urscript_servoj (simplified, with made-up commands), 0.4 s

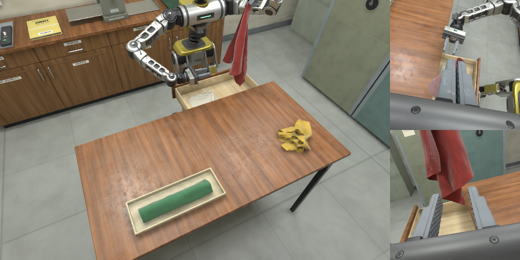R joints 60 65 -77 94 -5 57 -107, 448 -160 1001, 10 100 -1, 100 -10 1, 37. L joints 104 23 -39 67 -66 103 -25, 449 69 1337, 0 -79 -61, -100 0 0, 2. Torso joints 391. Base. Camera 1453 -721 1845, -58 28 -76, 43 90 1
right: servoj([1.0386, 1.1389, -1.3439, 1.6386, -0.0834, 0.9892, -1.8724])
right: rq_move(170)
left: servoj([1.8121, 0.4066, -0.6775, 1.1608, -1.1568, 1.7898, -0.4314])
left: rq_move(251)
set_torso([0.391])
set_base([0.000, 0.000, 0.0000])

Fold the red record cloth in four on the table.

right: servoj([0.7243, 1.1627, -1.2048, 1.9505, 0.2937, 0.6460, -2.3709])
left: servoj([1.8098, 0.4078, -0.6774, 1.1638, -1.1566, 1.7887, -0.4304])
left: rq_move(255)
set_base([0.000, 0.000, 0.0002])
